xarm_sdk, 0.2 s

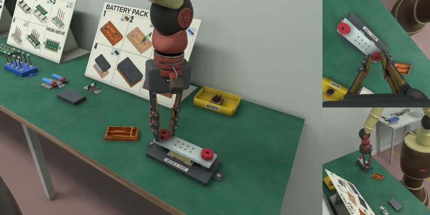R 229 -483 72, 0 0 -100, 6 100 0, 28. Base. Camera -232 -329 452, 80 -25 -55, -27 -96 4
arm.set_servo_cartesian([228.5, -483.4, 72.1, 179.9, -0.1, 176.7])
arm.set_gripper_position(180)
base.move(0.0, 0.0, 0.0)

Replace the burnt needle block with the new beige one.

arm.set_servo_cartesian([228.9, -482.9, 71.6, 179.8, -0.2, 148.2])
arm.set_gripper_position(149)
